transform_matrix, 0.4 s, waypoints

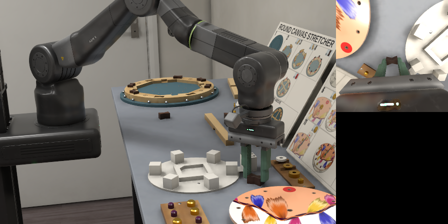R 494 -575 23, 0 0 -100, -72 70 0, 31. Base. Camera 161 -1666 488, 13 95 -27, 99 -15 -5
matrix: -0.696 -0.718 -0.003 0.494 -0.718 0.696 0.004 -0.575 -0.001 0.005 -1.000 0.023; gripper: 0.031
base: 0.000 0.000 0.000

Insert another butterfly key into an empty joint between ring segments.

matrix: -0.696 -0.718 -0.003 0.494 -0.718 0.696 0.004 -0.572 -0.001 0.005 -1.000 0.077; gripper: 0.000
